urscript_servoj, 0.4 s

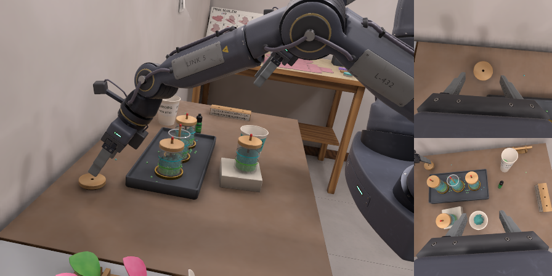R joints -46 7 -38 126 -41 29 38, 430 -200 230, 48 0 -88, 0 -100 0, 74. L joints -10 69 -5 55 -32 34 26, 740 113 68, 48 -1 -88, -1 -100 0, 80. Torso joints 556. Base. Camera 455 824 462, 9 -92 -39, -98 -14 12
servoj([-0.8100, 0.1138, -0.6566, 2.1979, -0.7241, 0.4994, 0.6662]) # right
rq_move(82) # right
servoj([-0.1671, 1.2012, -0.0844, 0.9549, -0.5534, 0.5882, 0.4585]) # left
rq_move(70) # left
set_torso([0.556])
set_base([0.000, 0.000, 0.0000])

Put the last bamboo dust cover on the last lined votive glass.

servoj([-0.8103, 0.1165, -0.6556, 2.1954, -0.7225, 0.5021, 0.6654]) # right
servoj([-0.1683, 1.2120, -0.0896, 0.9447, -0.5524, 0.5873, 0.4623]) # left
set_base([0.000, 0.000, -0.0002])
